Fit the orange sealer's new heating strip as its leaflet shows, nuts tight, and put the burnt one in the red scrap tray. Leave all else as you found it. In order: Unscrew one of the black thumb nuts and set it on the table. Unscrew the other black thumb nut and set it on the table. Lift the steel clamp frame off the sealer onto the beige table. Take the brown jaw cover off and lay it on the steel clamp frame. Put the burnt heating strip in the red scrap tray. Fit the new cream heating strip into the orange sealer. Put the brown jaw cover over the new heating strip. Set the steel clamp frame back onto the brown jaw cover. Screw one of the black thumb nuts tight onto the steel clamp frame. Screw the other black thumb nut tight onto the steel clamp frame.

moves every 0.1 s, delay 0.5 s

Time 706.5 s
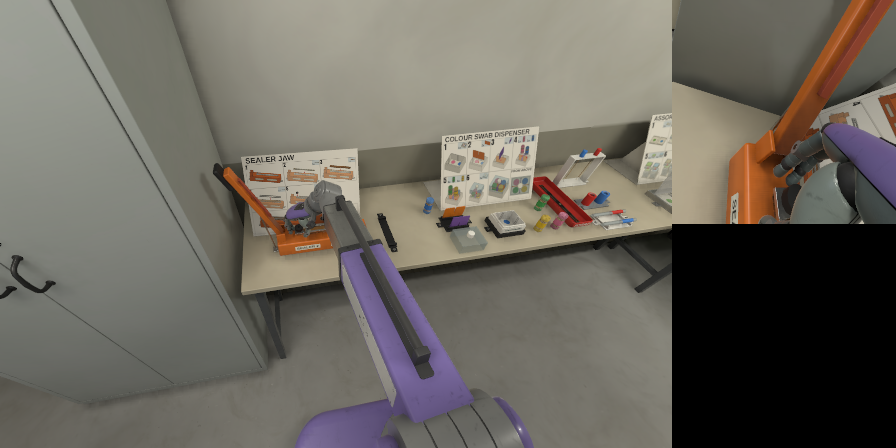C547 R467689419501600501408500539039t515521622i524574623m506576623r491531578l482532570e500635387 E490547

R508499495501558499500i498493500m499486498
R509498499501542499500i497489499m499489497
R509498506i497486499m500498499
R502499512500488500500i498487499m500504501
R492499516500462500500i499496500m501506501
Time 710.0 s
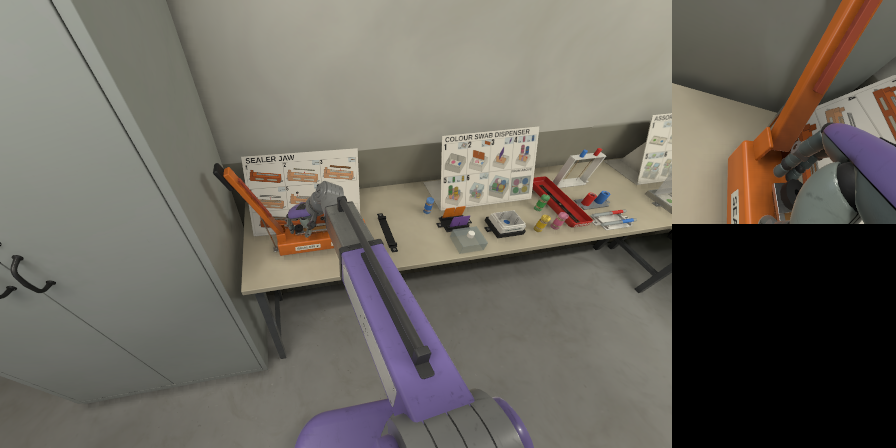C547 R468689419500600500413500550041t515521622i524574623m508580624r491531578l482532570e502635386 E490547

R512498502501535499500i495489499m499486497
R509498507501510499500i496487499m498484496
R499498512500480499500i498491499m498483496
R489499514500458500500i500500501m500501500
R487499508500448500500i501503501m501508502
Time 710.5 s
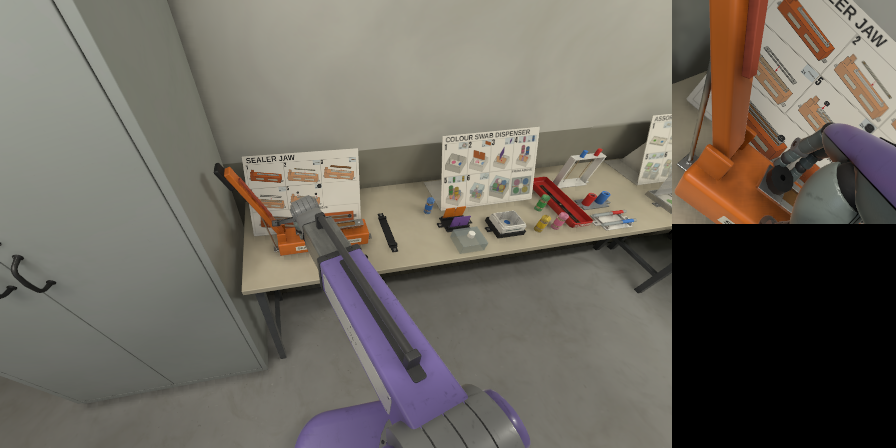C547 R470689420500600499491501600045t515521622i527583623m507579624r491531578l482532570e489635371 E490547

R489498499501446501500i501504501
R494498496500445501500i501502500m501505501
R498498498500445501500
R500499500500444501500
R501499500500445502500
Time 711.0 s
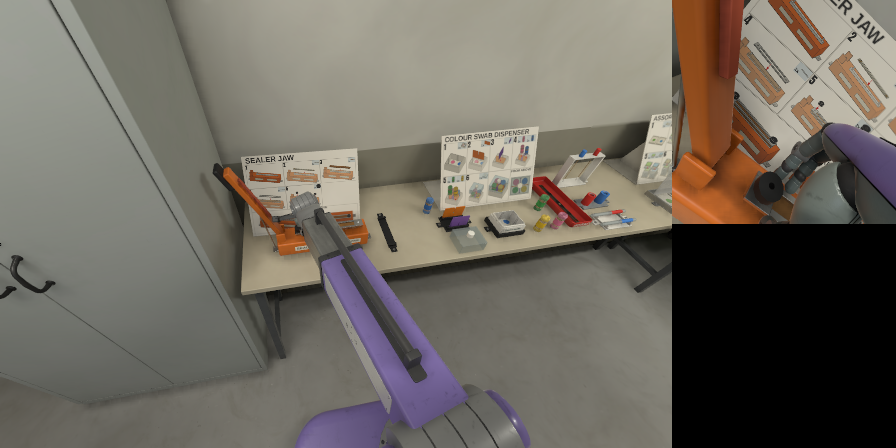C547 R469689425501600499475501597033t515521622i523571623m505567621r491531578l482532570e488635375 E490547

R501498500499445501500
R501498500499445501500
R501499500499445500500
R501499500499451501500
R501498500499469500500
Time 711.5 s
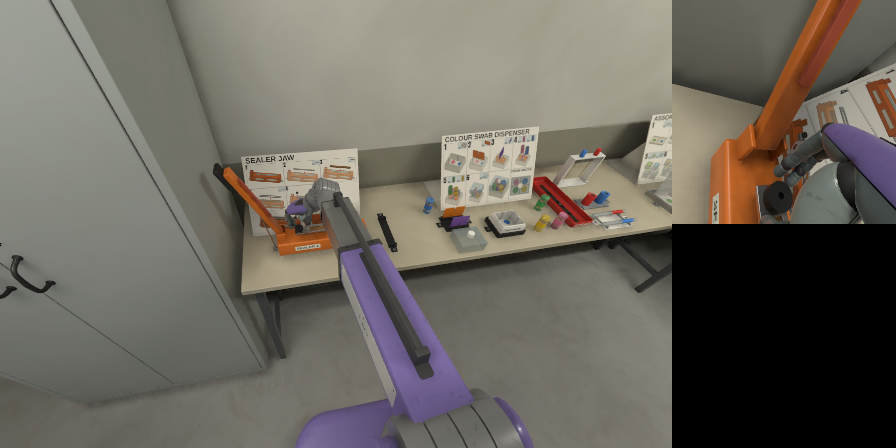C547 R466689424501600500408501539038t515521622i524574623m506574622r491531578l482532570e499635390 E490547

hold
hold
R501499498499500500500
R501499499t500502500i500498500
Rt500505500i500495500m500497500
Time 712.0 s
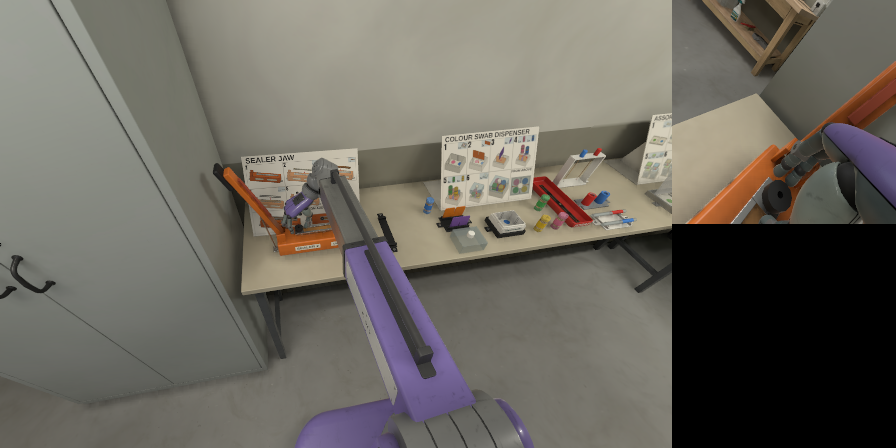C547 R466689424500600501410500456038t515521622i524574623m507574622r491531578l482532570e497636414 E490547

R501499499500502500500t500506500i500494500m500496500
Rt500505500i500494500
R501499499500503500500t500504500i500494500m500496501
Rt500504500i500494500m500496501
R501499499500503500500t500499500i500493499m500496500
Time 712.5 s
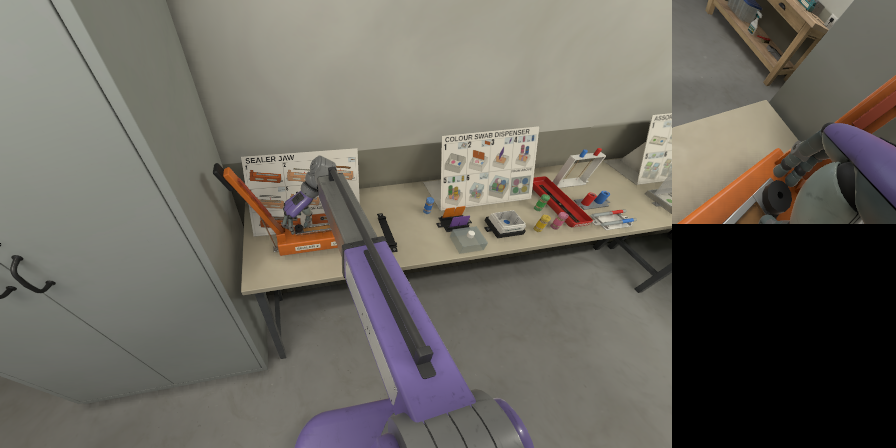C547 R467689424500600500413500451037t515522622i524573623m507574622r491531578l482532570e496636417 E490547

R501499499500503500500i500499500m500494500
R501499499500505500500m500494500
R501499500501506500500m500497500
R501499500501509500500t501511498i499493499m500496498r500500498l501500500
R501499499500513500500t502522493i498488497m499491495r500499496l501499497
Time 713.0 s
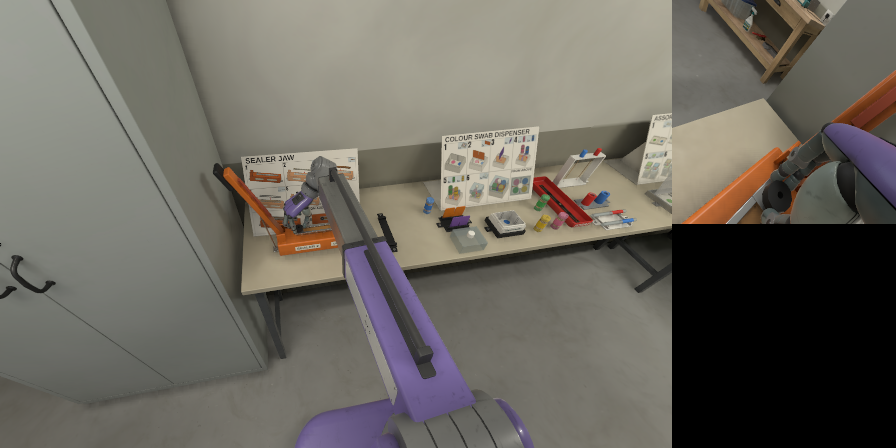C547 R467689424500600500411500454024t515527622i524566623m506567623r491531578l482532570e496636416 E490547

R502499499500518500500t502523492i498487497m499489495l502499496
R501499499500521501500t503523492i498487497m499488495r500499496
R501498500501522501500t506524491i497486496m499487495r500499496l502500496
R501498500501522500500t508527489i497485496m499485494r500499496l501500496
R501499500500522500500t510530487i496484495m499484493r500499496
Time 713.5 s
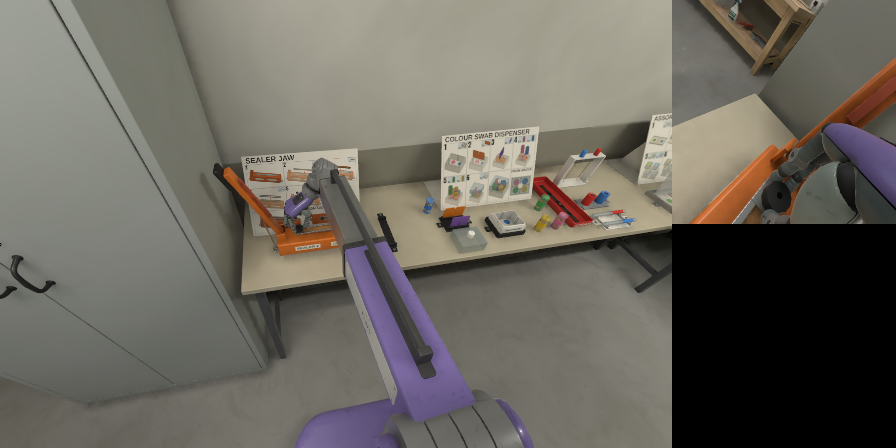C547 R466689424501600500407501464022t515527622i524564623m507564623r491532578l482532570e497636414 E490547

R501499500500518500500t511530487i496483495r500499496l501499496
R501498500500513500500r500499496l501500496
R501498500501509500500t513530487r500499496
R501499500501508500500t514530487r500499496l500500498
R501499499501508500500r500500496l500500498
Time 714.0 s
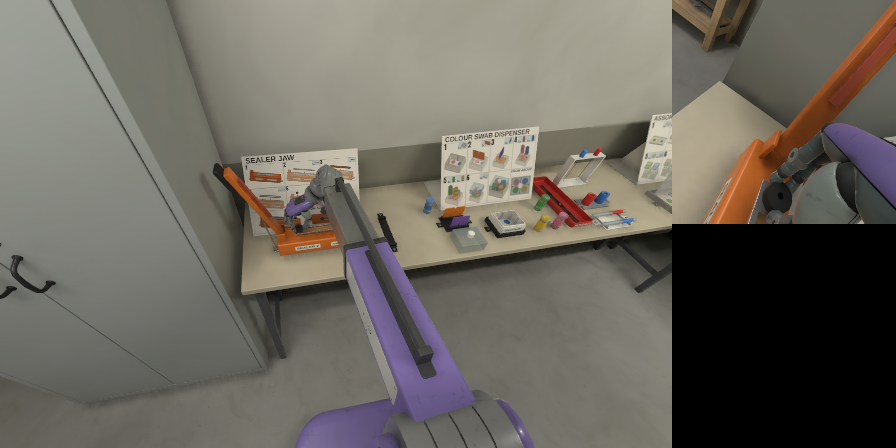C547 R466689424500600500400500498019t509529621i525563623m506563623r492530572l483531563e500636405 E490547

R501499499500508500500
R501499499500508500500t515530486i497482494r500500496
R501498499500508500500
R501498499500508500500
R501499499500508500500
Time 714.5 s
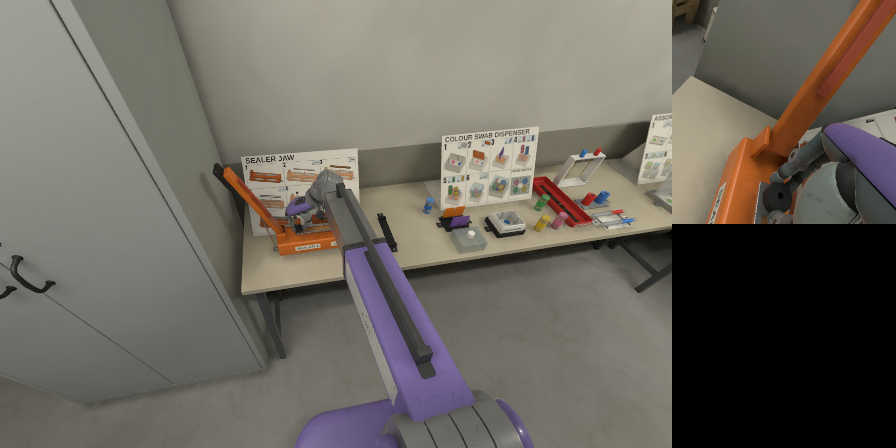C547 R466689424500600500402500518019t509529621i524563623m506563623r492528568l483531558e501636399 E490547

R501499499500508500500t516531486
R501498500501508500500
R501498500501508500500
R501499500500508500500
R501499499500498500500
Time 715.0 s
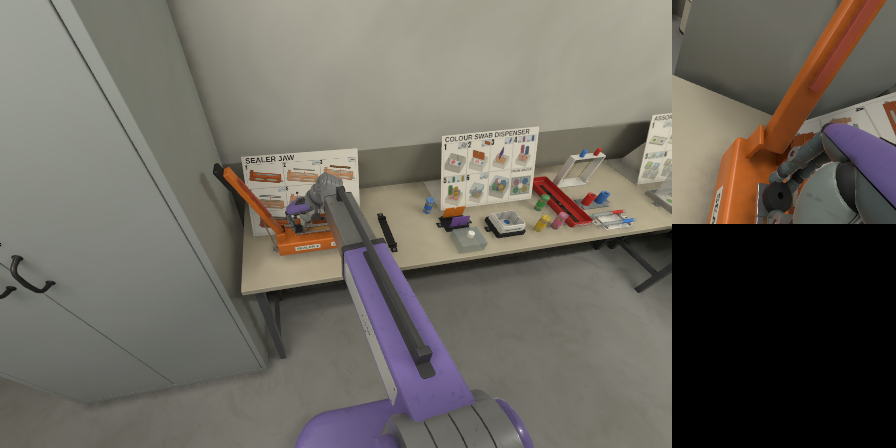C547 R466689424500600500404500530019t509529621i525562623m506564623r492528565l483531557e501635396 E490547

hold
hold
hold
hold
R501499500500493500500t507518494i497490498m500491497r500500499
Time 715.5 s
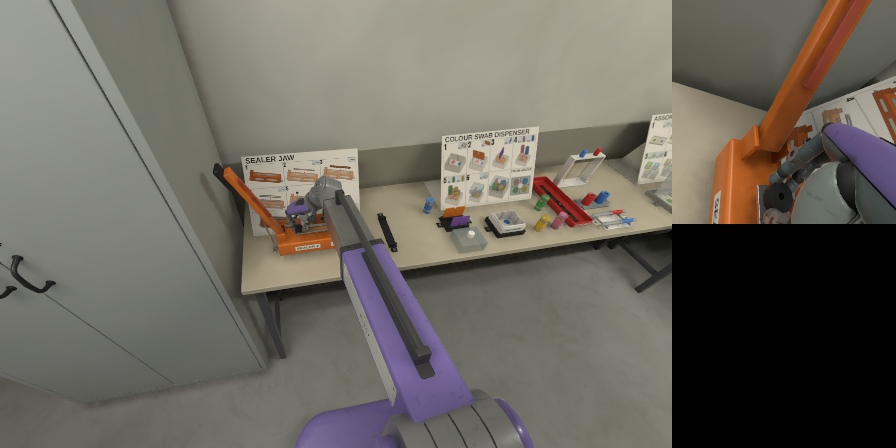C547 R466689424500600500408500540019t513529622i525562623m506564623r492528565l483531556e500635393 E490547

R501499500500485500500t501502500i500499500m500499500r500500499
R501499500500480500500t500499500i500501500m500501500r499500500
R501499499500480501500r499500500
R501499499500483500500t499500499m500501499r500500499
R501499499499486500500t499500500i500500499m500501500r500500499
R501498499499492500500t498496499i500504499m500505500
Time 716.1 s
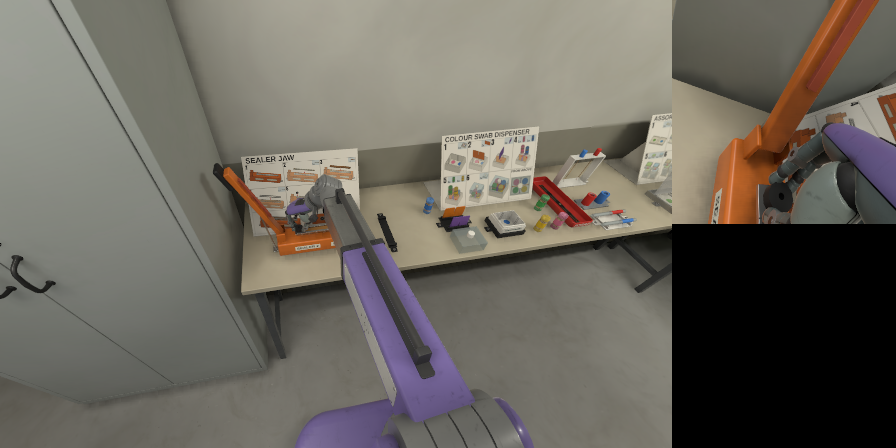C547 R466689424500600500406500533020t514528622i525562623m506564623r492528565l483531557e501635394 E490547

Rt499493499i500510499m500509500r500501505l500500506
R501497500t499491499i499513499m500510500r500501506l500500505
R502495500t501495500i499508500m501506500l499501509
R505490498500502500500t501499501r500501503l500501505
R511486496500505500500r500501503
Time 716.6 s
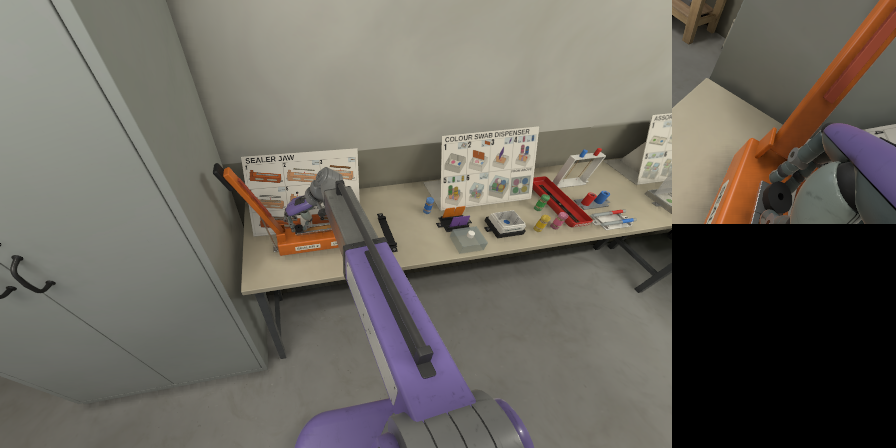C547 R466689424500600500400500503025t515526622i525564623m506566623r492528565l483531557e501636403 E490547

R522489493500514500500r500501503l500500505
R533494491501523500500t500501500r499501503
R545498487500532500500r499501503l500500504
R553499484500537500500r499501503l500501502
R557499483500539500500l500501502
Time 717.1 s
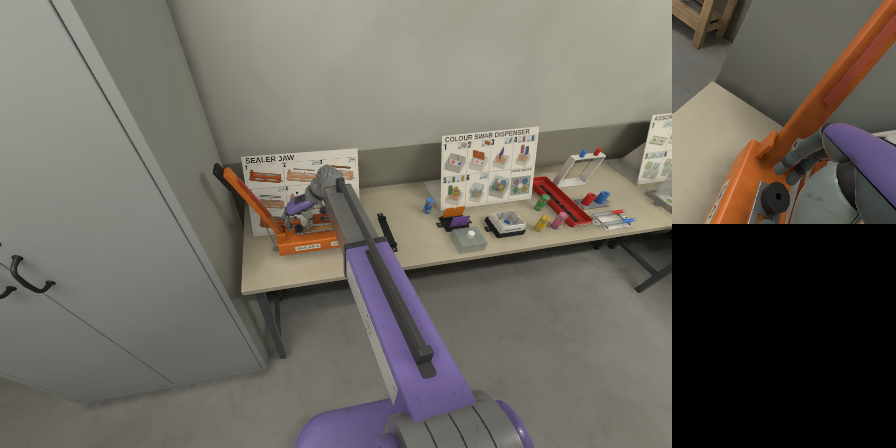C547 R467687424500600500400500501043t515518622i524576623m506576623r492529572l482531564e501634403 E490547

R557499483501539500500
R558499483501540500500
R557499483500540499500l501501501
R554499484500539499500
R552502486500537499500
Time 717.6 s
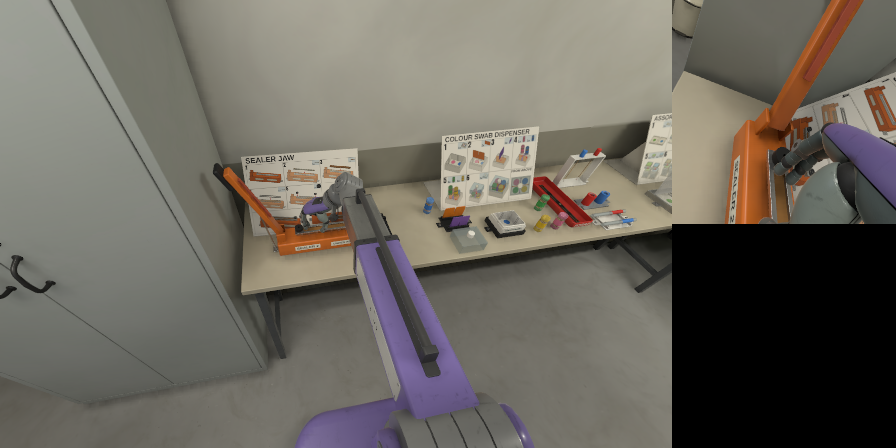C547 R484685420500600499409500541042t515519622i524576623m507576623r491531577l482531569e515632387 E490547

R542511488500530499500
R532522491500521499500
R517534495500511499500
R507542498
R502539500500501499500
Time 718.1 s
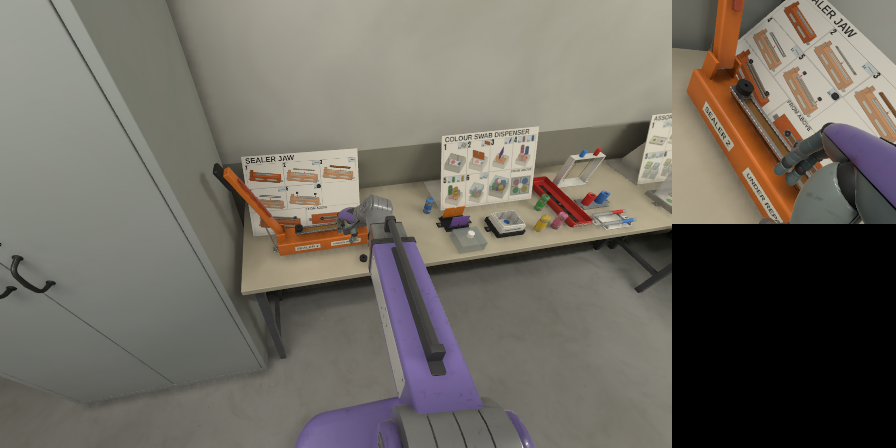C547 R511685412499600500453500588042t515519622i524576623m507576623r491532579l482532570e529631364 E490547

R501530500
R500516499
R500506499
hold
hold
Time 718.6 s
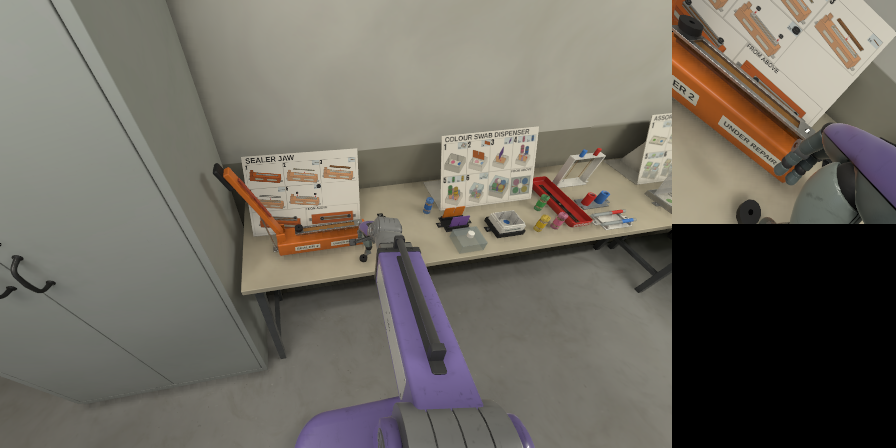C547 R524697408499600500483500598041t515519622i524576623m507576623r491532579l482532570e534641357 E490547

hold
R501506500
R501512500
R501515500
R501514499
R501509499
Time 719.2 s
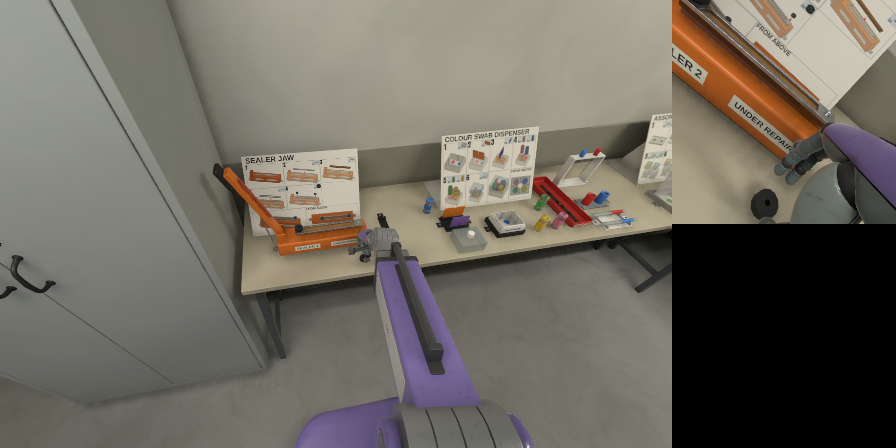C547 R524705408500600500483500599041t515519622i524576623m507576623r491532579l482532570e533647357 E490547

hold
hold
hold
Rt500504500i500498500m500496500
Rt500505500i500496500m500495500
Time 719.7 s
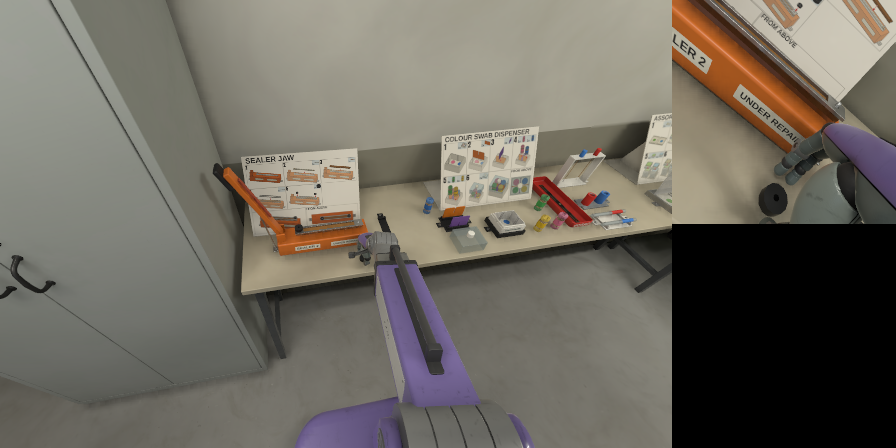C547 R524710408500600500483500598041t515519622i524576623m507576623r491532579l482532570e533652358 E490547

Rt500505500m500495500
Rt500505500i500496500m500495500
Rt500504500i500497500m500495500
Rt500504500i500496500m500495500
Rt500504500m500495500
Rt500505500i500496500m500495500
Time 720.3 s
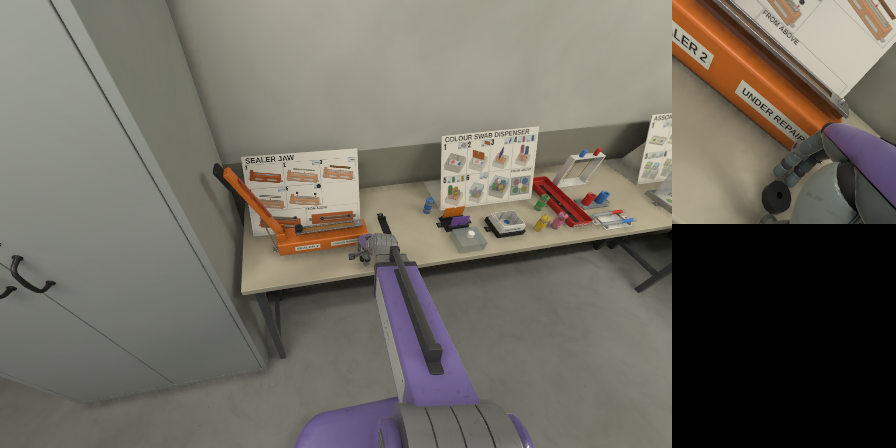C547 R524711408500600500483500599035t515523622i524573623m507572623r491532579l482532570e533652358 E490547

Rt500500499m500499499
Ri500496500m500500499
Rt500500499i500496500
hold
Rt501509498i499498499m499496499r500499498l500500499
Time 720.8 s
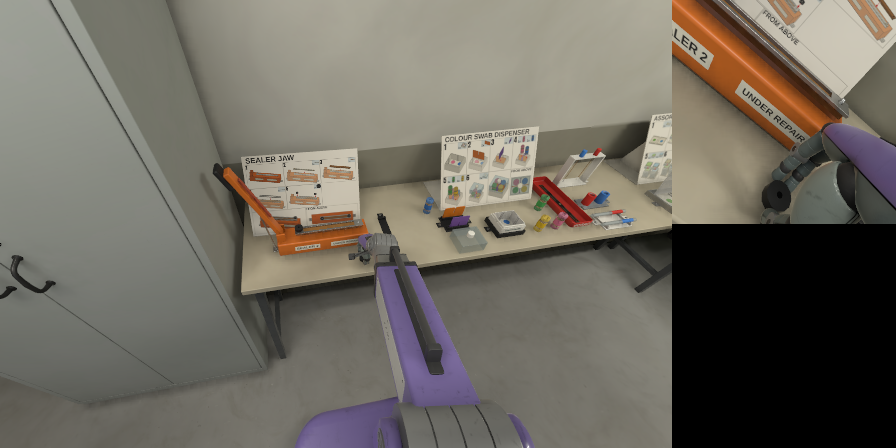C547 R524711408500600500483500599025t515527622i524568623m507566623r491532579l482532570e533652358 E490547

Rt501516496i498495499m499493498r501499496l501499497
Rt502520494i498493498m499491497l502499496
Rt501515495i499493498m500493497r500499496l502500496
R500496500500499500500t501514496i499491498m500492497r500499496l502500496
R500490500500497500500t501513496r500499496l501499496
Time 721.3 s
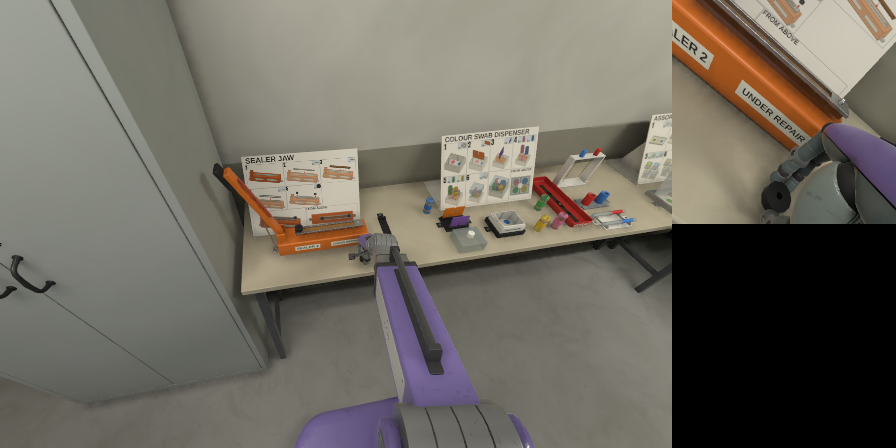C547 R524711408500600500483500599024t515526622i524565623m507566623r491532579l482532570e533652358 E490547

R500479500500493500500r500499496l501499496
R501467500500487500500i499492498r500499496l501499496
R501458500500480500500r500499496l501500496
R500453502500476500500t501515495m500492497r500499496
R499457506500469500500t501517494i498491498m500491497r500499496l500500498
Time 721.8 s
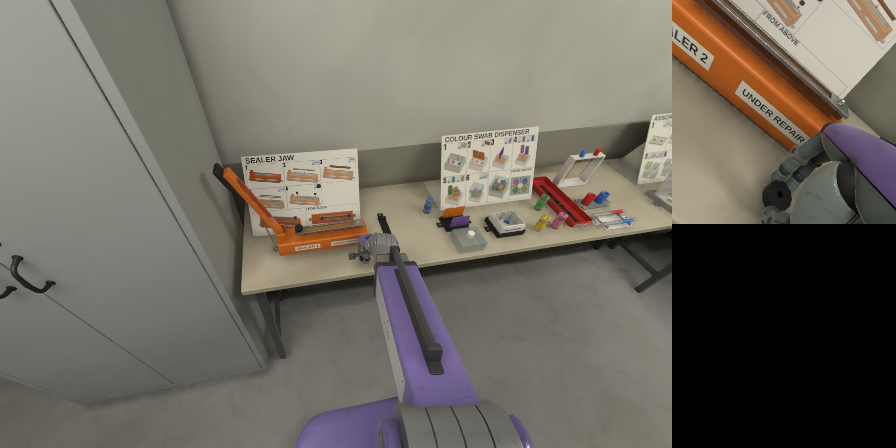C547 R524710408500600500482500598021t515529622i524565623m506565622r492530574l483531564e534652358 E490547

R498467511499459500500t501519493i498490497m500490496r500500496l500500498
R498478517499451501500t502520493i498489498m500489496r500500496
R498484521499446501500l500501499
R498487522500446501500r500500497
R497489523500445501500
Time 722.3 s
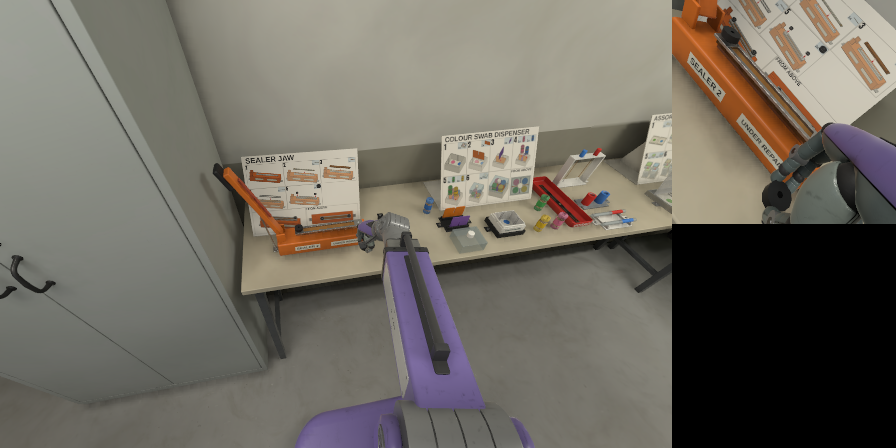C547 R524693409501600500455500589021t515529622i524565623m506565622r492529568l484530559e538639360 E490547

R496492523499445501500
R496495524499446500500
R496497525499446500500
R496499526499446500500
R496501524499450500500
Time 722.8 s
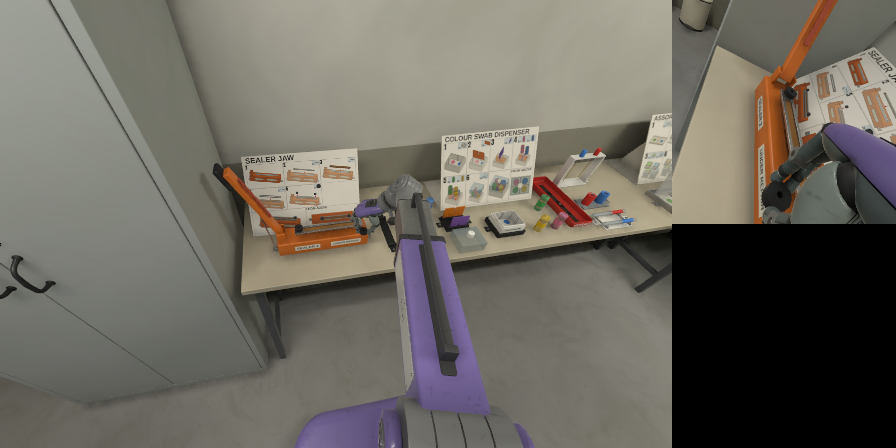C547 R522683417501600501403501526021t515529622i524565623m507565623r492528565l483531556e547630385 E490547

R497502520500458499500
R497503513501471499500
R498502506501486499500
hold
Rt502514496i499493498m499492497
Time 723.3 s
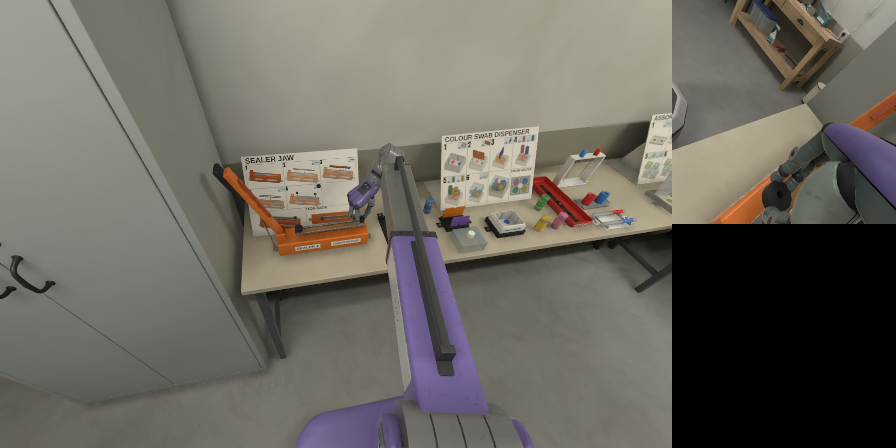C547 R520681429500600501420500440021t515529622i524565623m507565623r492528564l483531556e542629420 E490547

hold
hold
hold
R502505499499499500500
R502511498
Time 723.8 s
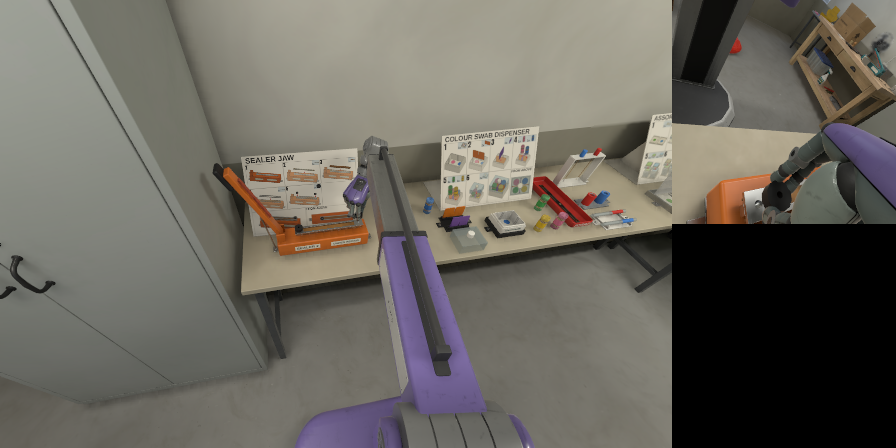C547 R519682434500600502445501416021t515529622i524565623m507565623r492528564l483531556e532629433 E490547

R502513498
R501510499
R501506499
hold
hold
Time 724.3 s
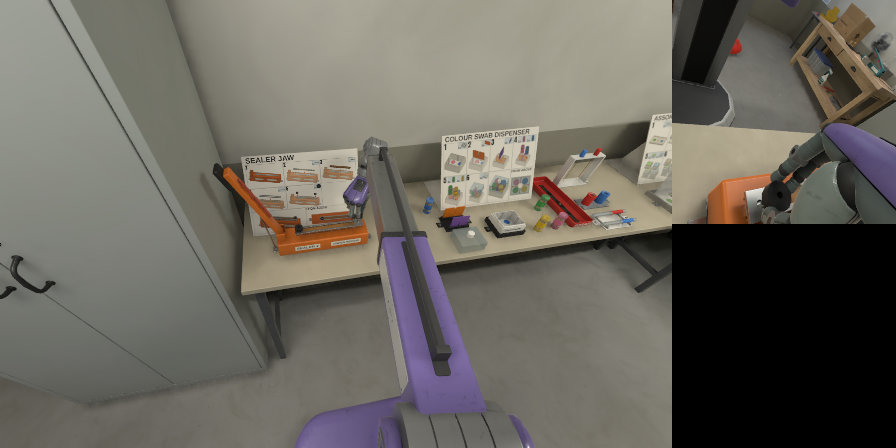C547 R520684434500600501445501416021t515529622i524565623m506564623r492528564l483531556e532630433 E490547

hold
R501499499499508500500
R501499499499517500500
R501499499500530500500
R501498499501540500500t501516494i499492498m500491497
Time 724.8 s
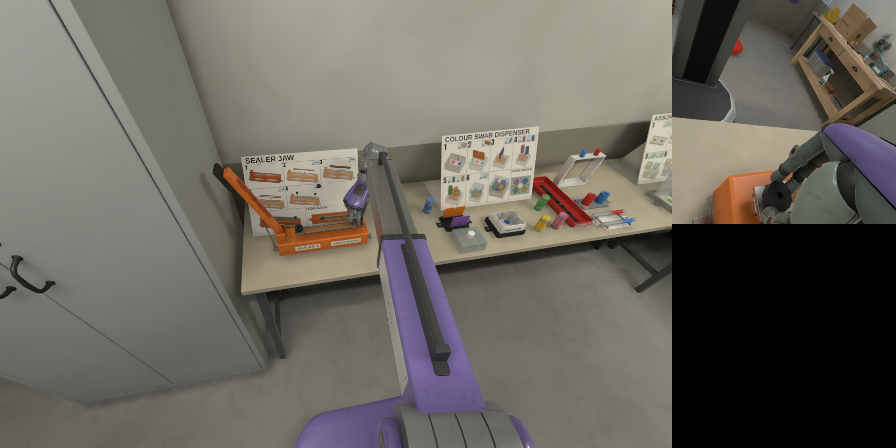C547 R520688434500600501446501416021t515529622i524565623m506564623r492528564l483531556e532634433 E490547

R501498499501552500500t502518494i498491498
R501499499500561501500t502520493i498490498m500489496
R501499499501565501500t503520493
R501498499501566500500
R501498499501566500500
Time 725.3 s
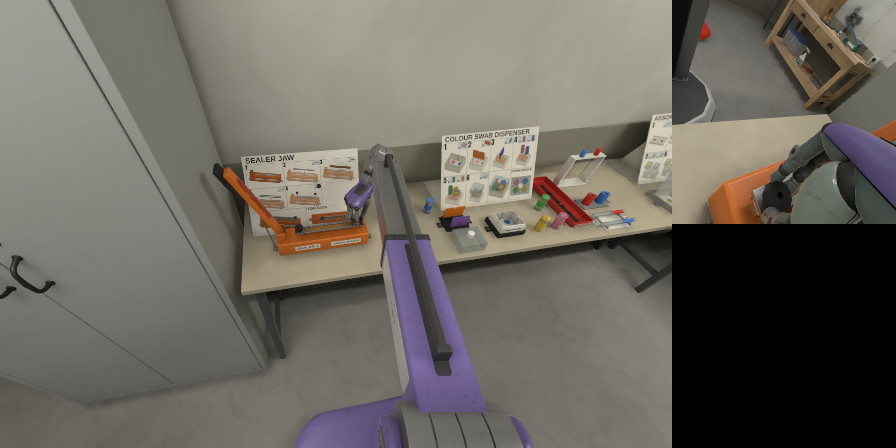C547 R520688434501600500425500434021t514529622i524565623m506564623r492528564l483531556e537635431 E490547

R501499499501567500500
R501499499501566500500
R501499499501565500500
R501499499502562499500
R501499499502559499500
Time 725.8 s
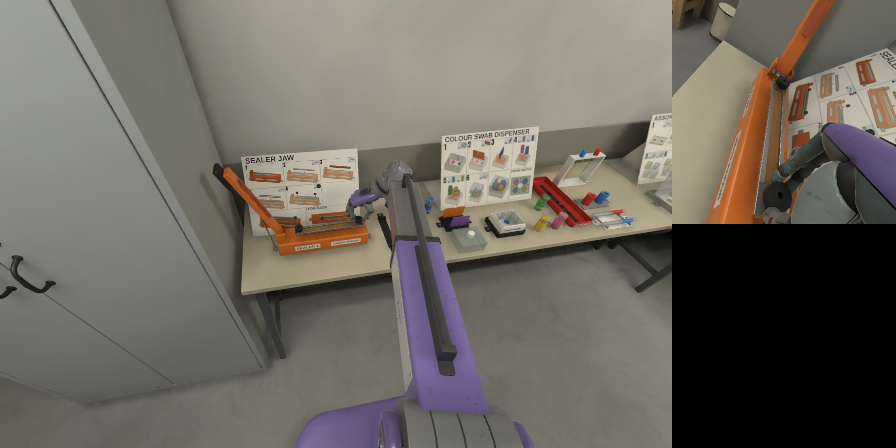C547 R520688434501600499404501528021t514529622i524565623m506565623r492528564l483531556e546634408 E490547

R501499499501559499500
R501499499501559499500
R501498499500561499500
R501498500500563499500
R501498500500565499500
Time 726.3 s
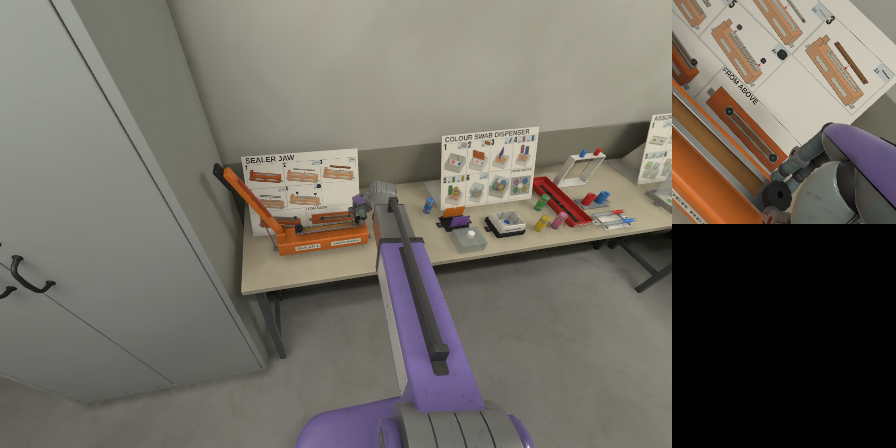C547 R520688434500600499479501598021t515529622i524565623m506565623r492528564l483531556e533634384 E490547

R501497500500565498500
R501497499500565499500
R501496499499566499500
R501496499499566500500
R501496500499565500500
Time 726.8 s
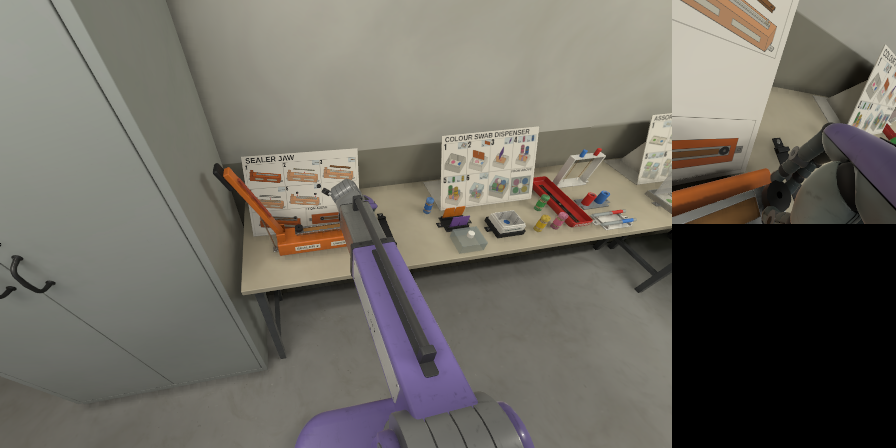C547 R520688434499600499572501570021t515529622i524565623m506564623r492528564l483531556e511634386 E490547

R501495499499552500500
R502495499499528500500
hold
R501496499
R501496499
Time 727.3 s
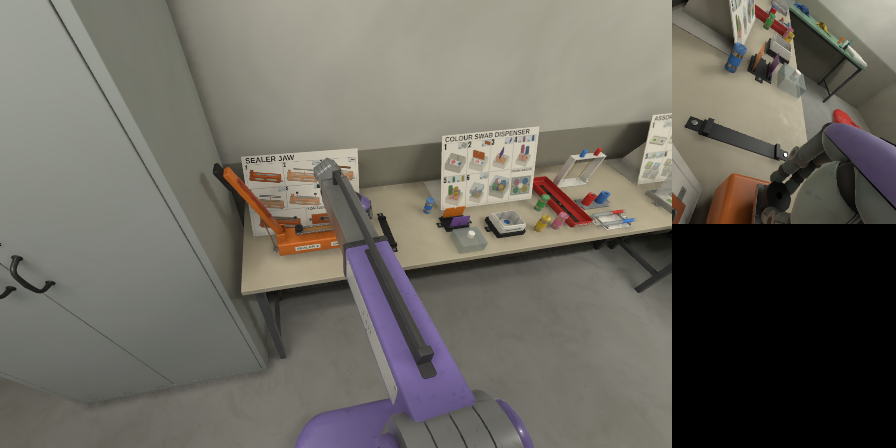C547 R520688433500600501595500467021t515529622i524564623m506564623r492528564l483531556e499634411 E490547

Rt502516495i499493498m500492497
R501497499500498501500t501505499i500497500m500497499r500500499
R501499499500496501500t500499500i500501500m500501500r500500499
R501499499500491500500r499500500
R501499500500483500500i500501500m500501500r499500500
R501499500500466500500t500500499i500501500m500501500r500500499
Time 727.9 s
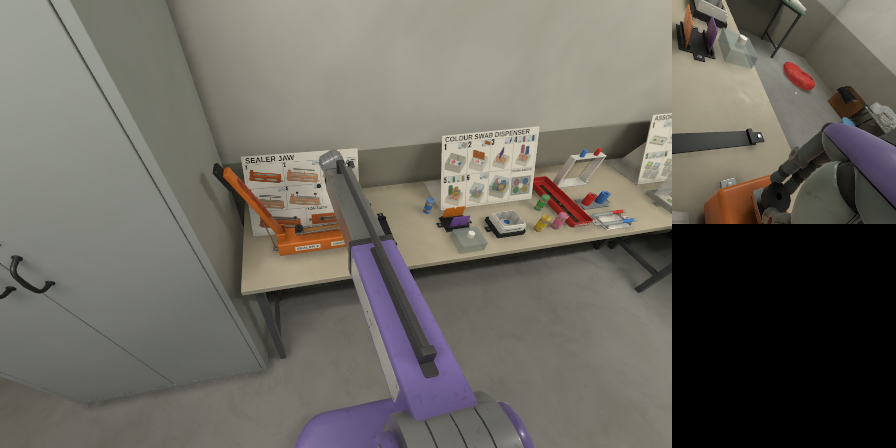C547 R520687433501600500577500437021t514528622i524564623m506564623r492528564l483531556e501634423 E490547

R501500499500451500500t500498500i500503500m500503500r501500500
R500499498500441500500t500494499i500507499m500508499r500500503l500500502
R500499498501439500500t500493500i500508500m500508500r500501506l500500508
R500499499501438500500t500496500l500499508
R500499499501438500500t500499500i500503500r499502509l499500506
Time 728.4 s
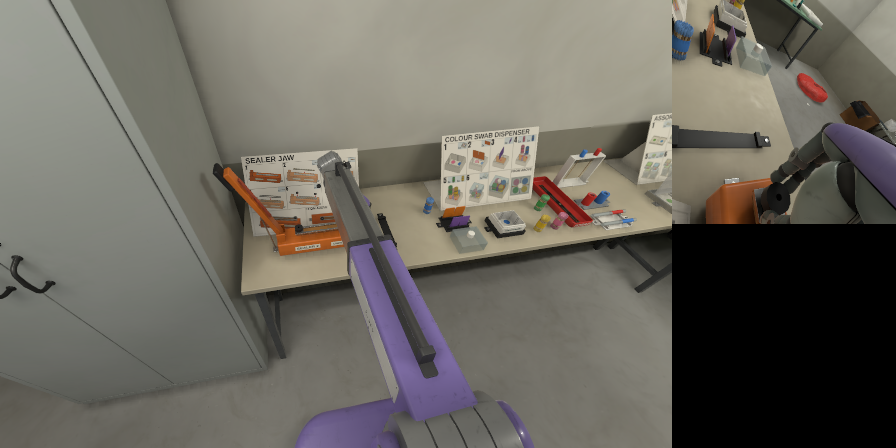C547 R520687434500600500587500451025t515526623i524566623m506566623r492528565l483531556e500634421 E490547

R501498499501438500500t500501500
R501499499501438501500r499502505l500500502
R501499499501440501500r500501503l500502506
R501499499501441501500
R501498499501442501500l500501505
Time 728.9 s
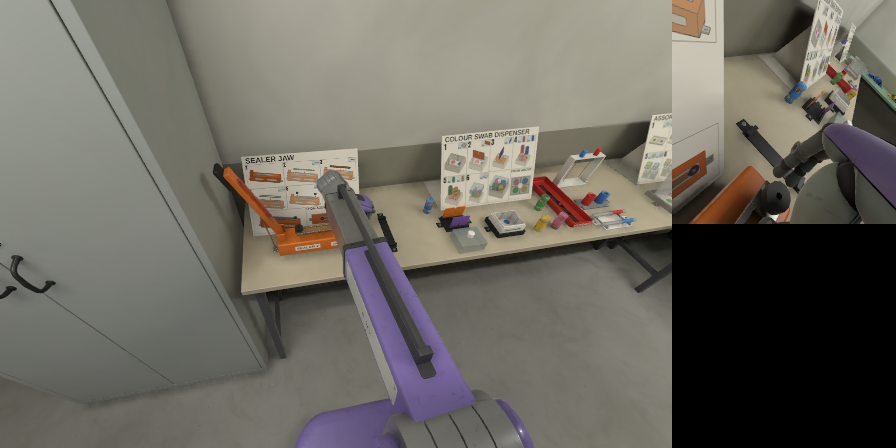C547 R520688434500600499590500544039t515519622i524574623m506574623r492529571l483531563e502634397 E490547

R501498499501442502500
R498498498501440502500
R494499496501440502500
R495499490501438502500
R501499482500440502500
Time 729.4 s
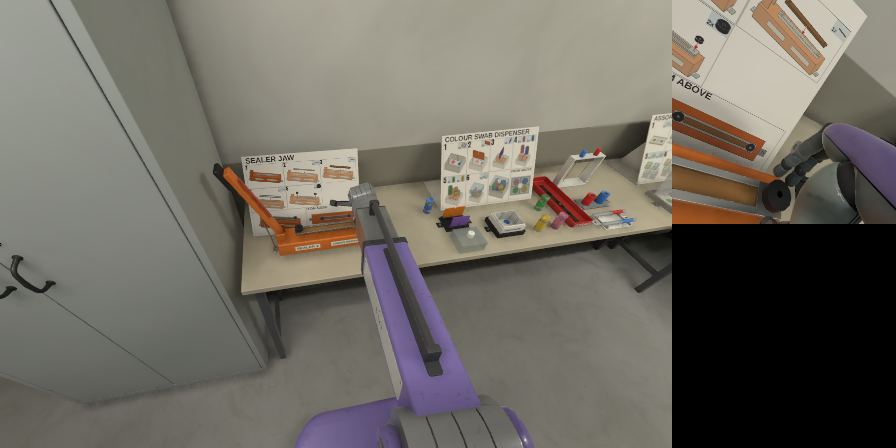C547 R520688434501600498510501599039t515520622i524574623m506574623r491531578l482532569e521634382 E490547

R509498484500457502500
R514498492
R511499501499514501500
R505499505499543500500m500497499
R503500505499560500500m499492499
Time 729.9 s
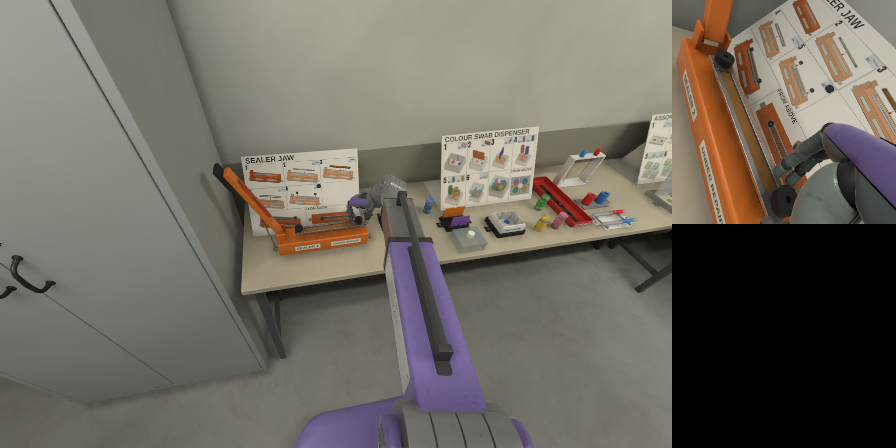C547 R518688431502600500422501562039t515520622i524574623m506574623r491531579l482532570e540634390 E490547

R505500503500565500500m499487498
R507500500501563500500m498485498
R508499496501560500500i498493500m499484497
R509499497501546500500i497488500m499486497
R509499503501526499500i496485500m500496499
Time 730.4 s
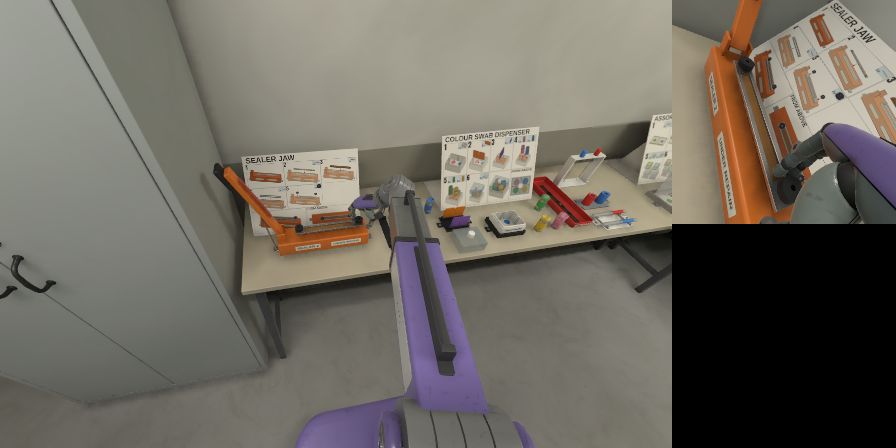C547 R522687429501600499426501567044t515520622i524574623m508584624r491531579l482532570e545634391 E490547

R504499510501497499500i497486499m500504501
R494500515500469499500m500507502
R486500513500449500500i501501500
R481499503500440501500i502504500
R482498491501436501500i502505500
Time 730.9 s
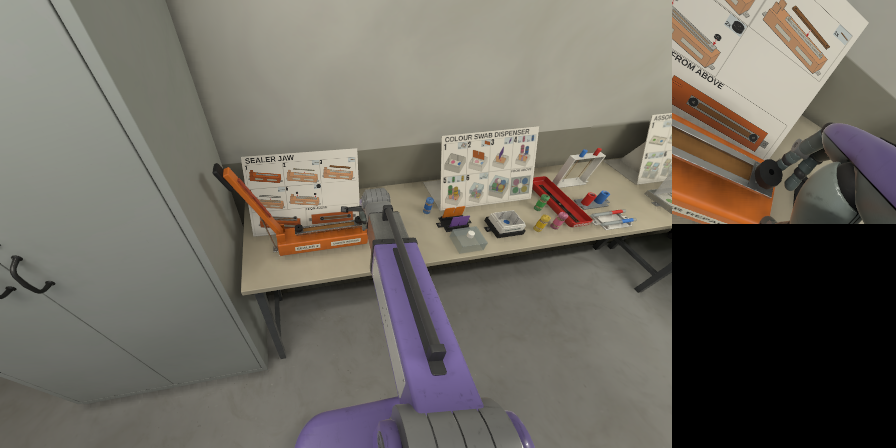C547 R524688430499600499508501600038t515520622i524579623m506567621r491531579l482532570e529634377 E490547

R492498481501435501500i501503500
R504499479500443501500
R513499486500465502500
R514499496499496501500
R509500502499529500500
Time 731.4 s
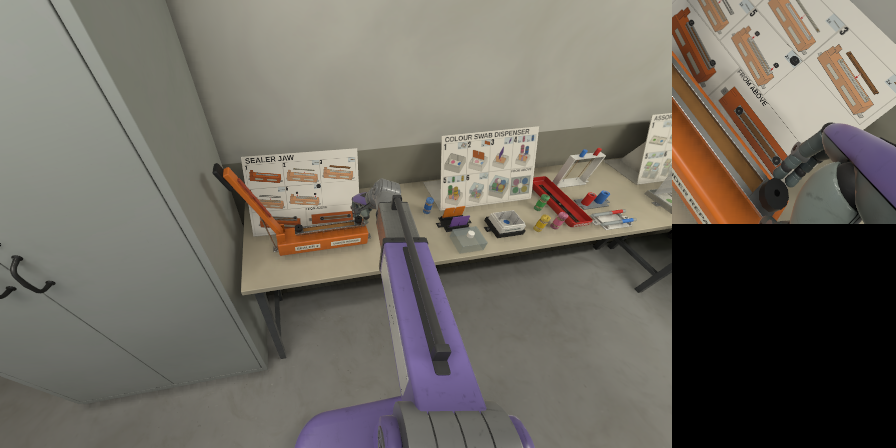C547 R519688434501600499447501585037t515521622i523572623m506574623r491531579l482532570e536634386 E490547

R505500504499553500500m500495499
R505500504500564500500m499491498
R506500501500565500500m499487498
R508500497501562499500m499484497
R509499495501557499500i497492500m499485497
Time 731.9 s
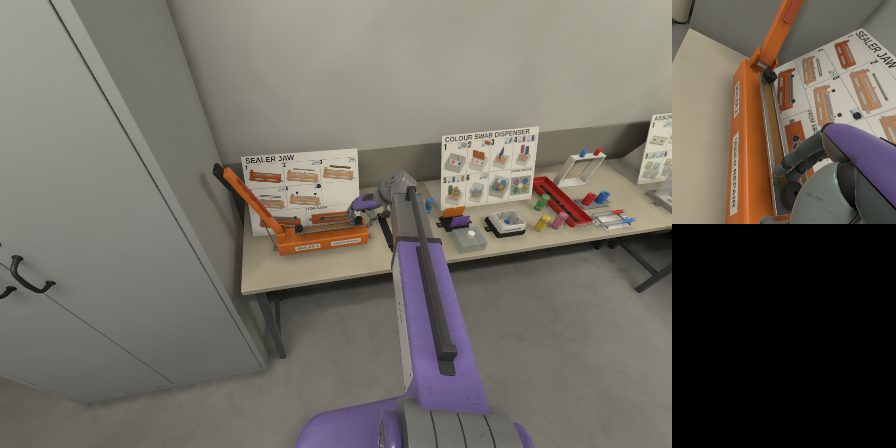C547 R521688428500600500410500544041t515521622i524574623m507580624r491531579l482532570e546634395 E490547

R510498500501537499500i496487500m499488497
R508498507501513499500i497485500m500499500
R500500513500482499500i498487499m500505501
R490500516500458500500i500497500m501507502
R483499509500443500500i501502500
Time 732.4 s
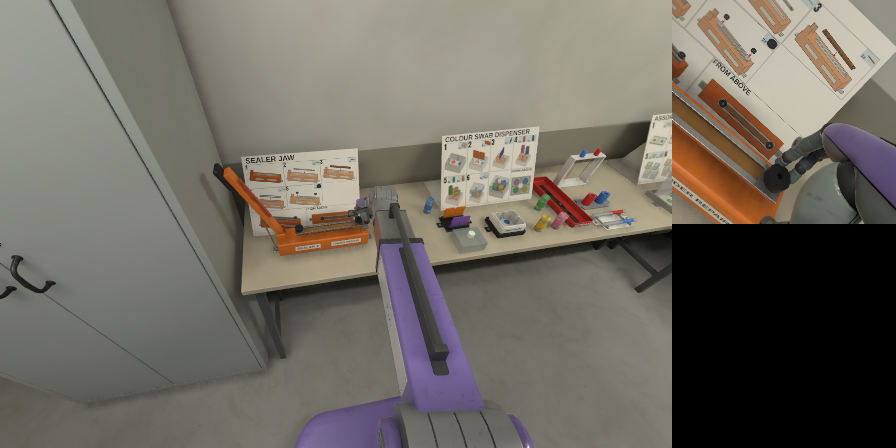C547 R523688429499600499489501599044t515520622i526584623m506574623r491531579l482532570e533634379 E490547

R480498497501438501500i501504500
R487499484501435501500
R498499478501436501500
R509499482500453501500
R515498491499479502500
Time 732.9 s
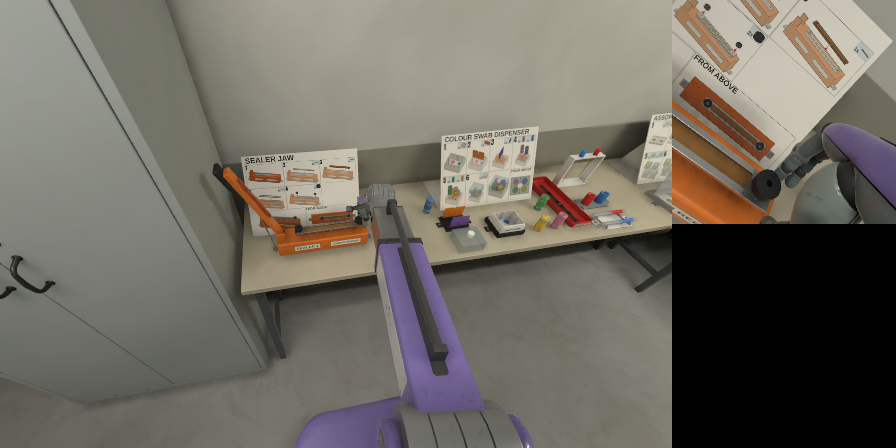C547 R522688434500600499476501597036t515521622i523570623m506573623r491531579l482532570e532634382 E490547

R511499499499514501500
R506500504499543500500
R504500504499560499500m498493499
R506500503500566500500m497489498
R507500499501564500500i500499500m497486498
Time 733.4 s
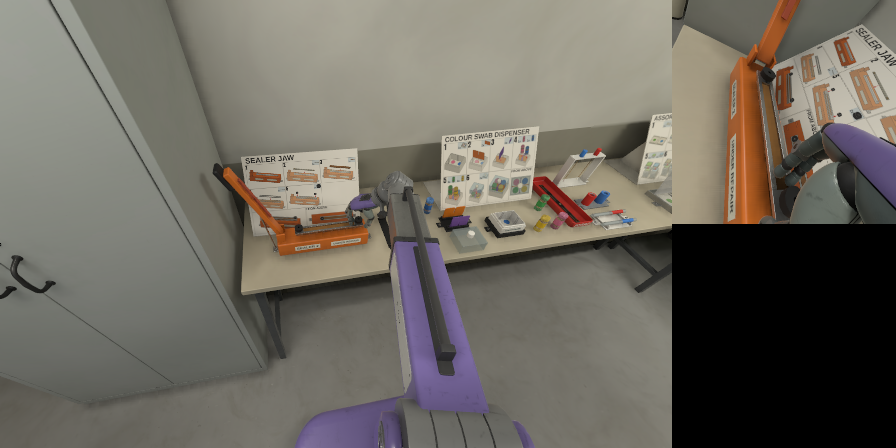C547 R520688428501600501408500539038t515521622i523573623m507575623r491531579l482532570e544634395 E490547

R508500496501560499500i498494500m498484497
R509499497501547499500i497489500m500487497
R510499503501526499500i497485500m500496499
R505499510501498499500i498486499m501503501
R495499515500469499500i499491499m501506502
